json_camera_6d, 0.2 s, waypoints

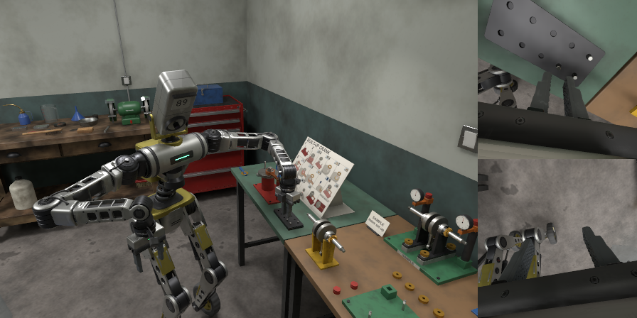R -294 343 1056, 2 92 39, -69 29 -67, 70. L 217 248 1446, 1 92 38, 59 30 -75, 19. Base. Camera 850, -2 -92 -39
{"right": {"position": [-0.294, 0.343, 1.056], "rotation": [0.727, 0.251, -0.639, -0.686, 0.295, -0.665], "gripper": 0.070}, "left": {"position": [0.217, 0.248, 1.446], "rotation": [0.808, -0.237, 0.540, 0.590, 0.302, -0.749], "gripper": 0.019}, "base": [0.000, 0.000, 0.000]}

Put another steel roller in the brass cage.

{"right": {"position": [-0.294, 0.343, 1.056], "rotation": [0.727, 0.251, -0.639, -0.686, 0.295, -0.665], "gripper": 0.070}, "left": {"position": [0.217, 0.253, 1.448], "rotation": [0.808, -0.237, 0.540, 0.589, 0.298, -0.751], "gripper": 0.019}, "base": [0.000, 0.000, 0.000]}
